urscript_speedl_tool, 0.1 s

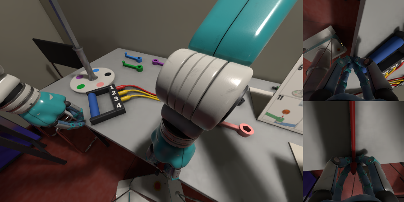R 34 285 63, -7 99 -10, 19 -9 -98, 16, tips 0 -13 122, 14 0 122, 0 17 122, -16 0 122. L -227 280 166, 26 95 20, -47 -6 88, 4, tips 0 9 124, 9 0 125, 0 -8 126, 1 0 118. Base. Head -8 48. Camera 298, 0 74 67, 100 0 0

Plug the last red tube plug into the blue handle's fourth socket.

speedl(in_tool([0.000, 0.000, 0.000, 0.00, 0.00, 0.00]), a=5) # right
rq_move(253) # right
set_thumb([0.000, 0.042, -0.040]) # right
set_index([-0.051, 0.000, -0.060]) # right
set_middle([0.000, -0.060, -0.069]) # right
set_ring([0.051, 0.000, -0.061]) # right
speedl(in_tool([0.000, 0.000, 0.000, 0.00, 0.00, 0.00]), a=5) # left
rq_move(255) # left
set_thumb([0.000, 0.000, 0.000]) # left
set_index([0.000, 0.000, 0.000]) # left
set_middle([0.000, 0.000, 0.000]) # left
set_ring([0.000, 0.000, 0.000]) # left
set_base([0.000, 0.000, 0.00])
set_head([0.00, 0.00])
